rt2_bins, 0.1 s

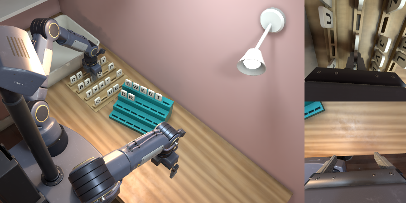R 261 -320 282, 0 0 -100, 0 -100 0, 110. L 499 360 46, 0 0 -100, -4 -100 0, 7. Base. Camera -168 -573 1342, 48 36 -80, 66 -75 6

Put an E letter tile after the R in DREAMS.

0 128 128 128 128 128 128 0 128 128 131 128 128 128 255 128 128 128
